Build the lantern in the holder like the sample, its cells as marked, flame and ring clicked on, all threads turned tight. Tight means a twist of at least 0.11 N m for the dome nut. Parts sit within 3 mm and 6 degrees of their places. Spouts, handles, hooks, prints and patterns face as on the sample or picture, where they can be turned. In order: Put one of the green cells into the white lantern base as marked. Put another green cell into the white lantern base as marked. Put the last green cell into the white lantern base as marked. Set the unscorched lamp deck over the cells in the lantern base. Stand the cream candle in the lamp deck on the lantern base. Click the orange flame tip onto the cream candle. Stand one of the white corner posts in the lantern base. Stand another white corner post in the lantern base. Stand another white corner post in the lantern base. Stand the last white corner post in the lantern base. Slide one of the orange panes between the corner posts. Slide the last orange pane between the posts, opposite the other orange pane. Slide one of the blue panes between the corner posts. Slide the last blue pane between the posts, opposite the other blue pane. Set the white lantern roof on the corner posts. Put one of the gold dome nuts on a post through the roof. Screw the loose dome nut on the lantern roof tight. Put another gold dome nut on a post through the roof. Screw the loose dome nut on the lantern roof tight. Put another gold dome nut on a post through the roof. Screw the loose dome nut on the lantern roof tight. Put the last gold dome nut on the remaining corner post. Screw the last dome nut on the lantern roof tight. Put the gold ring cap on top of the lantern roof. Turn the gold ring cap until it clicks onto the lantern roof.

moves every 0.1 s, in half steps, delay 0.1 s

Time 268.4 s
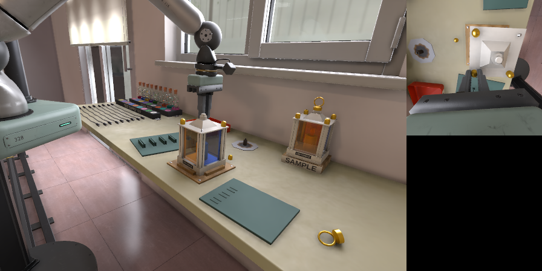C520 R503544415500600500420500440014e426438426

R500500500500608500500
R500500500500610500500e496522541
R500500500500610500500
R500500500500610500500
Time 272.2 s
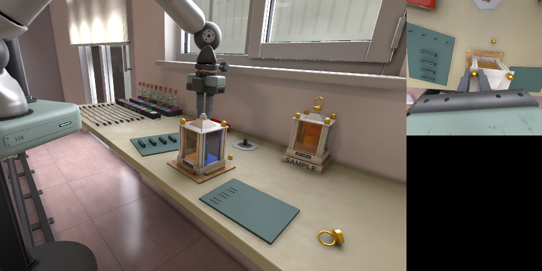C520 R503544415500600500586500448019e429433409

R500500500500390500500
R500500500500392500500
R500500500500392500500
R500500500500390500500e504500473
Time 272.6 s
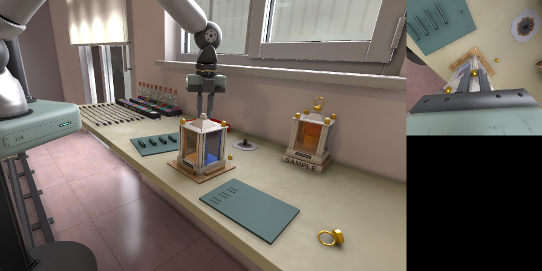C520 R503544415500600500592500539019e431433398

R500500500500390500500
R500500500500390500500
R500500500500390500500
R500500500500400500500
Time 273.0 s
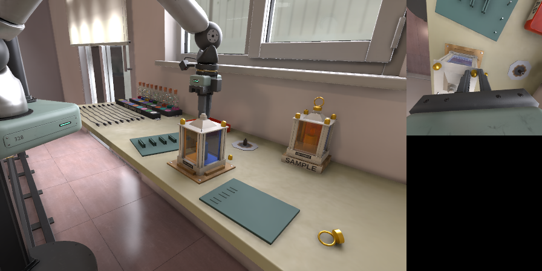C520 R503544415500600500542500591019e432434393

R500500500500438500500
R500500500500478500500
hold
R500500500500502500481
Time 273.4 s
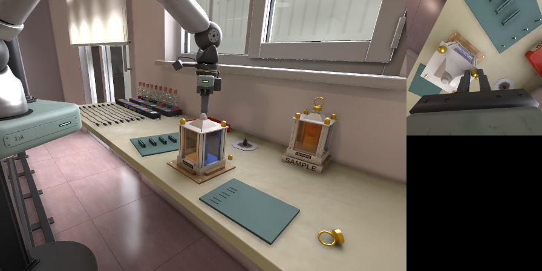C520 R503544416500600500504500600019e433435389

hold
R500500500
hold
R500500500500508500500
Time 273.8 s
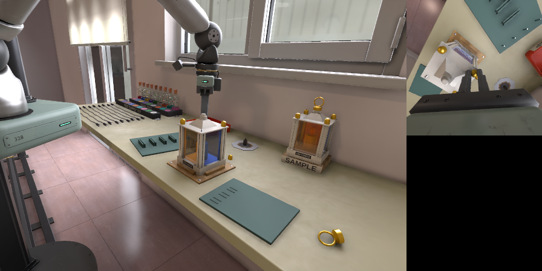C520 R503544415500600500505500600014e433435389

R500500500500546500500
R500500500500586500500
R500500500500606500500
R500500500500610498500e490494540
